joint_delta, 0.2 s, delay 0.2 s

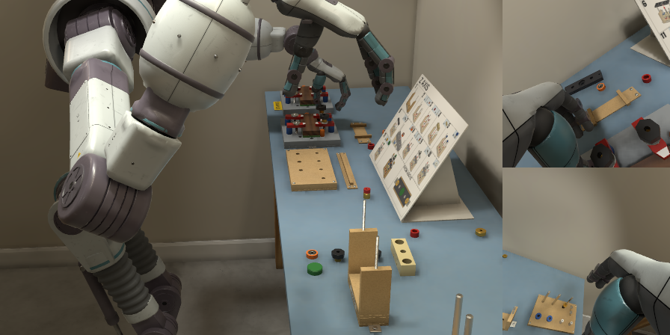R joints 32 70 34 117 69 -112 24, 469 -599 1353, 1 1 -100, 96 -26 1, 119, tips 21 -14 152, 30 130 154, 6 130 155. L joints 13 66 -3 97 59 -52 10, 616 604 888, -1 1 -100, -100 0 1, 45, tips 16 -21 154, 34 -86 154, 9 -87 155. Torso joints 531. Base. Camera 330 -1614 1696, 0 91 -42, 100 -2 -3

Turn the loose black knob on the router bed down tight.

R500499502501500498500500t500500500i500500500m500500500 L543478468513461476530488t503488499m500500500 B500500499
